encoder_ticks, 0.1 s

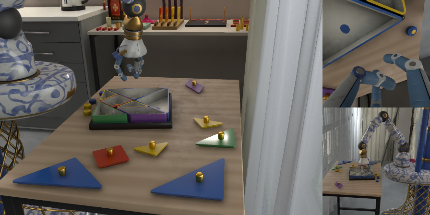R joints 8 32 33 120 -9 37 -103, 394 172 67, -14 16 -98, -65 73 21, 35, tips 0 26 109, 21 13 147, -22 12 147. Torso joints 487. Base. Camera 721 -846 409, -20 90 -40, 98 20 -3
2138,2415,2425,3411,1944,2472,879,35,0,26,109,21,13,147,-22,12,147,487,0,0,2048

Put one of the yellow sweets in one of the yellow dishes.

2140,2414,2425,3412,1945,2471,878,35,0,26,109,21,13,147,-21,12,147,487,-27,-34,2048
